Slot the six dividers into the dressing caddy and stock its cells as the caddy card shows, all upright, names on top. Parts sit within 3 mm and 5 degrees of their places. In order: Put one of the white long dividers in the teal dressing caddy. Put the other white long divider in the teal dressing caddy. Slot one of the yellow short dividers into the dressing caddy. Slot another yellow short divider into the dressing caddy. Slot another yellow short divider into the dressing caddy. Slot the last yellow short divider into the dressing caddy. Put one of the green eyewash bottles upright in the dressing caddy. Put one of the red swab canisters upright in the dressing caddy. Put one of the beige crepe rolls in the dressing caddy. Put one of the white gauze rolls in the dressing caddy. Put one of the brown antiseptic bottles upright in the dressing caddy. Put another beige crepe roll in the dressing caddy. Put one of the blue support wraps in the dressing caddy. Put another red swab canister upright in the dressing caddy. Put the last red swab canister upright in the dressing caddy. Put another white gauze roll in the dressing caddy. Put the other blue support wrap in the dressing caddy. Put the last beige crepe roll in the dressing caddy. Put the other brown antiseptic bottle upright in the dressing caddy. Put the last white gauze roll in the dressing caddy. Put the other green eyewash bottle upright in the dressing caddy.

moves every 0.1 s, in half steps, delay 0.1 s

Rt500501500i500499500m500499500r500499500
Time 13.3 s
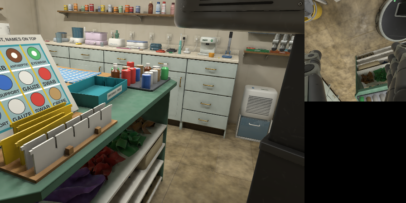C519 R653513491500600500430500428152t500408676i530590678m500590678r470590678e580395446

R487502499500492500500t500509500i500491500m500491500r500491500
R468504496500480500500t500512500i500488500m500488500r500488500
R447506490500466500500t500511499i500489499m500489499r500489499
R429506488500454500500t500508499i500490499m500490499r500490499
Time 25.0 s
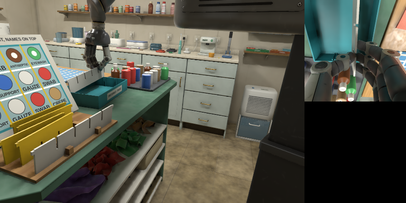C519 R438551512495600504403494525000t500488674i530509677m500509677r470509677e508432457

R506508498
R502508499
R501508502497500502500
R501506502498500504500
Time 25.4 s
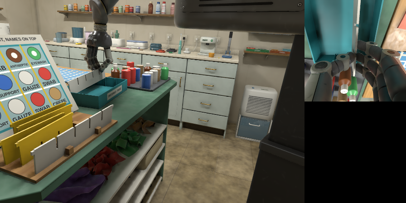C519 R439553512493600504404493525000t500488674i530509678m500509677r470509677e510431457

R501506502
R497508502
R495508503
R497508502
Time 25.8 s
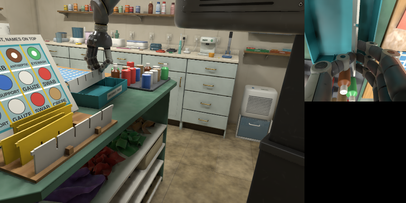C519 R439553512492600504404491525000t500488674i530509678m500509677r470509677e511432458

R494500502498500501500
R494498502
R500500500
R504500499501500502500
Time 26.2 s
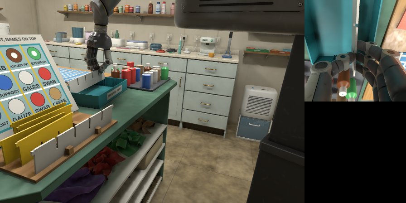C519 R438554513492600503404491525000t500488674i530509677m500509677r470509677e510434458

R504500499
hold
hold
R503510501498500504500
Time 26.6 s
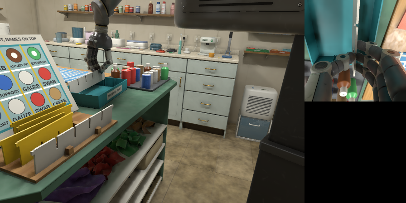C519 R439554512491600504404491525000t500488674i530509677m500509677r470509677e511433458

R504520502497500507500
R506528501500500507500
R504530499500500507500
R503528501
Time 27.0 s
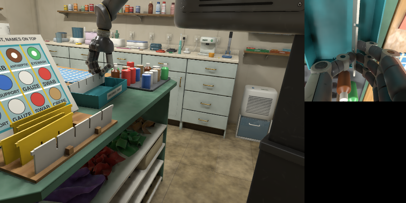C519 R440559513487599503404486525000t500488674i530509677m500509677r470509677e513435460

R501522502
R500516500
R502512499
hold
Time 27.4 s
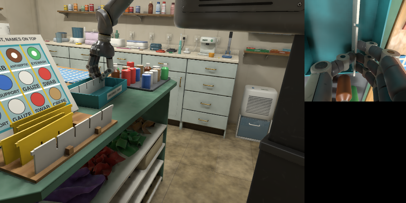C519 R440563513486599503404485525000t500488674i530509677m500509677r470509677e514439461

hold
R500500500
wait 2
R500500500
Rt500514493i500491496m500492497r500492497
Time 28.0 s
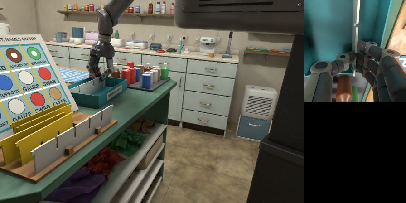C519 R440564513486599503404485525000t500488674i530509677m500509677r470509677e514439461

Rt500503499i500498499m500499499r500499499
Rt500499500i500501500m500501500r500501500
Rt500498500i500502500m500502500r500502500
Rt500498500i500502500
Rm500501500
R500494500
R502476499
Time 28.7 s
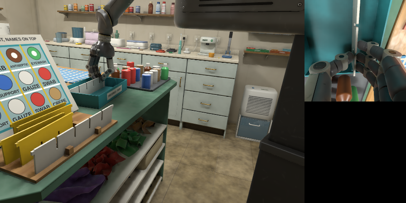C519 R440564513486599503404485525003t500485674i530512678m500512678r470511678e514439461

R503462486
R504458461500502500500
R508466434i500503500m500503500r500503500
R512476412t500499501
